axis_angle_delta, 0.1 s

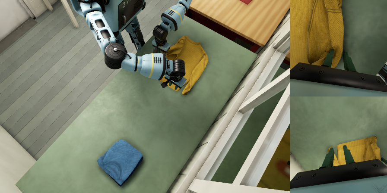R 569 -246 139, -1 2 -100, -100 1 1, 30. L 343 -40 21, 10 0 -99, -99 1 -10, 30. Base. Camera 749 -710 1180, -24 28 -93, 80 60 -3

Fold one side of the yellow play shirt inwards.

left position: 0.0 0.0 -0.3
base: 0.0 0.0 0.0
